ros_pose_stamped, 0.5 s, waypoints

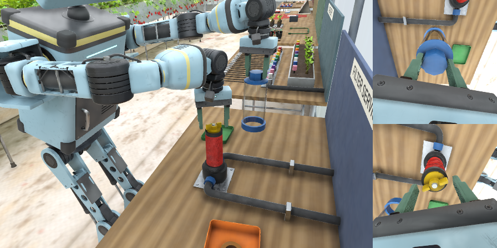R 542 -20 228, 1 0 -100, -91 -41 0, 72. L 650 142 351, -1 0 -100, -98 19 1, 48. Base. Camera 764 -761 648, -35 81 -47, 93 36 -7
right_pose: {position: {x: 0.5423, y: -0.0200, z: 0.2278}, orientation: {x: -0.839, y: 0.544, z: -0.002, w: 0.001}}
right_gripper: {position: 0.0720}
left_pose: {position: {x: 0.6496, y: 0.1423, z: 0.3514}, orientation: {x: 0.637, y: -0.771, z: -0.003, w: 0.003}}
left_gripper: {position: 0.0482}
base: {forward: 0.0000, left: 0.0000, turn_left: 0.000}

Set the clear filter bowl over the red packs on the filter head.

right_pose: {position: {x: 0.5355, y: -0.0491, z: 0.2791}, orientation: {x: -0.839, y: 0.544, z: -0.003, w: 0.001}}
left_pose: {position: {x: 0.6379, y: 0.1244, z: 0.3825}, orientation: {x: 0.653, y: -0.757, z: -0.003, w: 0.003}}
left_gripper: {position: 0.0360}
